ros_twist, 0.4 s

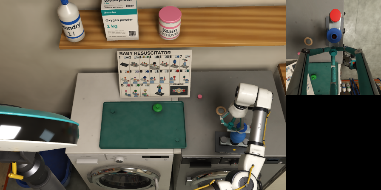R 492 -611 218, 1 0 -100, -86 51 -1, 22, tips 0 -18 198, 15 8 199, -16 8 199. Base. Camera -194 -260 1564, 54 5 -84, 4 -100 -4

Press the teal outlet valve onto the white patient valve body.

twist: {linear: {x: 0.002, y: -0.001, z: 0.036}, angular: {x: 0.00, y: 0.00, z: 0.00}}
gripper: {position: 0.008}
thumb: {thumb_x: 0.000, thumb_y: 0.000, thumb_z: 0.000}
index: {index_x: 0.000, index_y: 0.000, index_z: 0.000}
middle: {middle_x: 0.000, middle_y: 0.000, middle_z: 0.000}
cmd_vel: {linear: {x: 0.000, y: 0.000}, angular: {z: 0.000}}
